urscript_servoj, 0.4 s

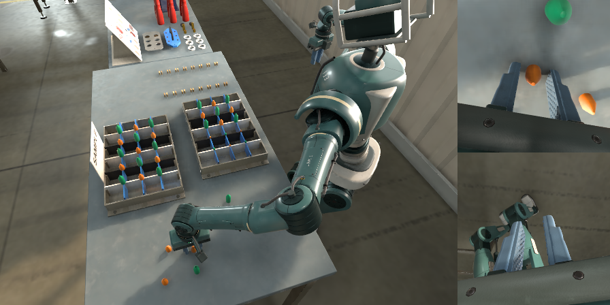R joints 117 97 -105 138 -83 101 64, 267 -358 171, 0 0 -100, -38 -93 0, 24. L joints 58 104 -88 88 -81 62 -58, 253 634 17, 0 0 -100, 65 76 0, 32. Torso joints 410. Base. Camera -28 860 898, 35 -54 -76, -84 -54 0
servoj([2.0471, 1.6980, -1.8300, 2.4040, -1.4471, 1.7576, 1.1139]) # right
rq_move(200) # right
servoj([1.0209, 1.8073, -1.5335, 1.5366, -1.4091, 1.0766, -1.0191]) # left
rq_move(181) # left
set_torso([0.410])
set_base([0.000, 0.000, 0.0000])

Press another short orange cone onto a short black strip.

servoj([1.0216, 1.8082, -1.5314, 1.5371, -1.4091, 1.0797, -1.0192]) # left
rq_move(255) # left
